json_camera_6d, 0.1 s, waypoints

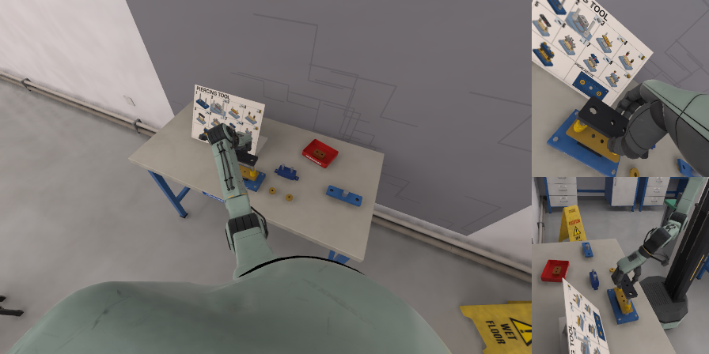R -119 -102 985, 0 58 81, 43 -73 53, 48, tips 19 22 149, 31 88 150, 8 89 150, -13 51 67. Base. Camera 1713, 0 -59 -81
{"arm": {"position": [-0.119, -0.102, 0.985], "rotation": [-0.903, -0.349, 0.252, 0.430, -0.733, 0.527], "gripper": 0.048, "thumb": [0.019, 0.022, 0.149], "index": [0.031, 0.088, 0.150], "middle": [0.008, 0.089, 0.150], "ring": [-0.013, 0.051, 0.067]}, "base": [0.000, 0.000, 0.000]}

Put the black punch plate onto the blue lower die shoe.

{"arm": {"position": [-0.119, -0.097, 0.993], "rotation": [-0.899, -0.354, 0.257, 0.438, -0.729, 0.526], "gripper": 0.033, "thumb": [0.023, 0.057, 0.139], "index": [0.029, 0.069, 0.145], "middle": [0.007, 0.071, 0.144], "ring": [-0.013, 0.051, 0.067]}, "base": [0.000, 0.000, 0.000]}
